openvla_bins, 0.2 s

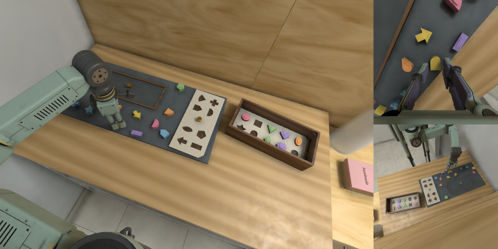R -249 -18 693, -5 49 87, 28 84 -46, 33. Base. Camera 660, 5 -49 -87

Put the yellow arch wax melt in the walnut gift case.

128 131 133 128 128 128 71 128 128 128
